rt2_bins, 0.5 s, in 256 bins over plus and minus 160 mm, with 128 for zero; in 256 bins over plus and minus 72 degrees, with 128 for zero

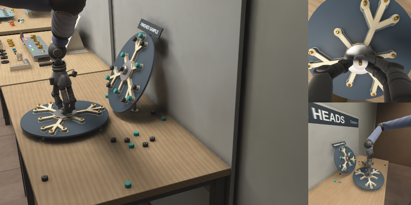R 540 -411 78, 0 0 -100, -19 -98 0, 33, tips 0 -28 176, 15 28 178, -15 27 178. Base. Camera -595 -1781 822, 73 56 -39, 60 -80 -2

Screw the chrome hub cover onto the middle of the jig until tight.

0 129 127 128 128 127 36 224 128 128 128 128 128 127 128 128 128 128 128 128
